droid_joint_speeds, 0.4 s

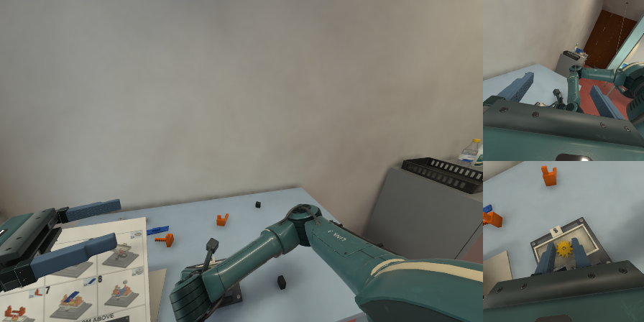R joints 66 25 -98 116 -156 109 120, 438 -120 863, 61 -36 -71, -51 -86 0, 32. L joints 37 38 -20 121 -70 57 -25, 400 49 1164, 9 -99 -7, -99 -9 12, 110. Torso joints 396. Base. Camera 110 -44 1361, 81 -44 -39, -48 -88 0

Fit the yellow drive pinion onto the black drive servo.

[0.00, 0.00, 0.01, 0.00, 0.01, 0.00, 0.00, 0.57, 0.00, 0.00, 0.00, 0.00, 0.00, 0.00, 0.00, 0.00, 0.000, 0.000, 0.000, 0.000]
